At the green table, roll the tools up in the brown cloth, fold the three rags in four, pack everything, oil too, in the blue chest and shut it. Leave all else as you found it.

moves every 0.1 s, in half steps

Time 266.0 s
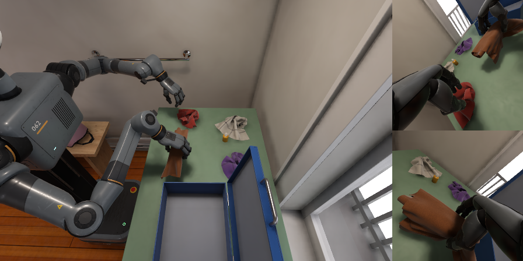C549 R477674373500600501599500488058t517507623i527582625m506583624r485579621e419644292 L467669445500600500411500545026t516475624i525432624m506432625r486432621e366639493

R502488496
hold
hold
hold
hold
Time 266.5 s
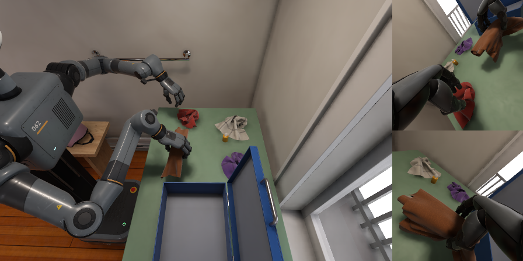C549 R477673372500600501599500488058t517507623i527582625m506583624r485579621e419644292 L467669445500600500411500545026t516475624i525432624m506432625r486432621e366639493

hold
hold
hold
hold
hold
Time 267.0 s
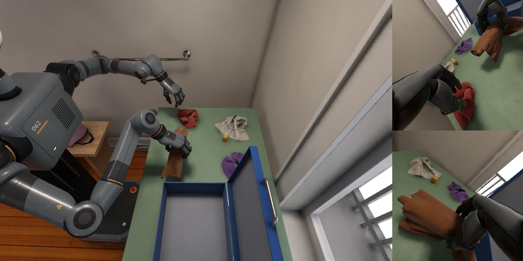C549 R477673372500600501599500488058t517507623i527582625m506583624r485579621e419644292 L467669445500600500411500545026t516475624i525432624m506432625r486432621e366639493

hold
hold
hold
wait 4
R501498502
R504498502
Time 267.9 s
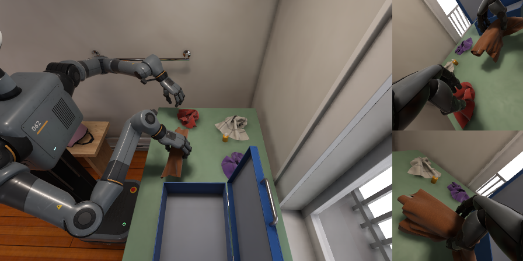C549 R477673372500600501599500488058t517507623i527582625m506583624r485579621e419644292 L467669445500600500411500545026t516475624i525432624m506432625r486432621e366639493

R508500504e504492502
R511504504499498498500
R515506503
R518508506
R519512507
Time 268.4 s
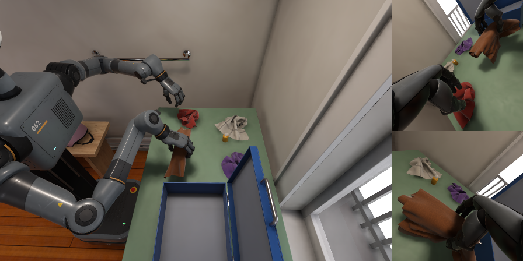C549 R481675373500600500599500489058t517507623i527582625m506583624r485579621e420642294 L467669445500600500411500545026t516475624i525432624m506432625r486432621e366639493

R515516508502498499500
R509520505
R504524505500498500500
R501528504500498500500
R499528506500498500500
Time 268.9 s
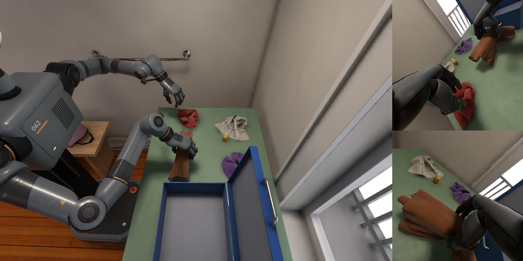C549 R483681375500600500600500491058t517507623i527582625m506583624r485579621e420644295 L467669445500600500411500545026t516475624i525432624m506432625r486432621e366639493

R497526503500498500500
R494522499
R487518497502498499500
R479516499
R472514497500498500500e493506488
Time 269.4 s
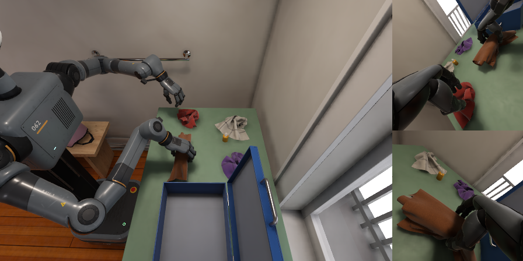C549 R481687375501600500600499492058t517507623i527582625m506583624r485579621e418647294 L467669445500600500411500545026t516475624i525432624m506432625r486432621e366639493

R469512497e493504485
R466512497
R466512497
R466512497500498500500
R469512497
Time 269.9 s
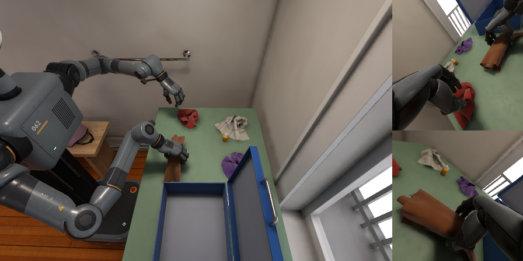C549 R472691375501600500600499493058t517507623i527582625m506583624r485579621e415649291 L467669445500600500411500545026t516475624i525432624m506432625r486432621e366639493

R472512497500498500500
R473512496500498500500
R471512496500496500500
R472510495
R472510497501498502500
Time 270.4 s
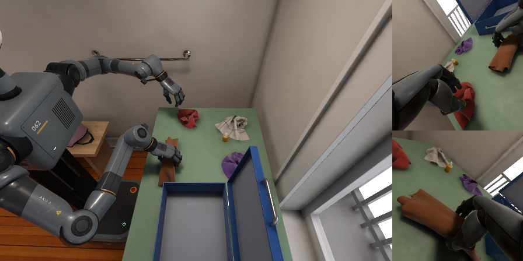C549 R464694374501600500600499496058t517507623i527582625m506583624r485579621e411652288 L467669445500600500411500545026t516475624i525432624m506432625r486432621e366639493

R472510497500498503500
R472510497e492502491
R471510496e492502491
R471510496e490506491
R472510497e489508493
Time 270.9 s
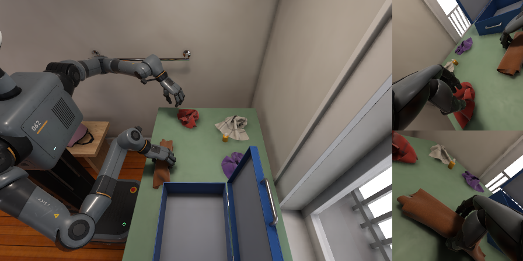C549 R457697373500600500600500497058t517507623i527582625m506583624r485579621e409654286 L467669445500600500411500545026t516475624i525432624m506432625r486432621e366639493

R473510499e489508493
R473508499e491508495
R477506498e492506494
R480506498
R485504497
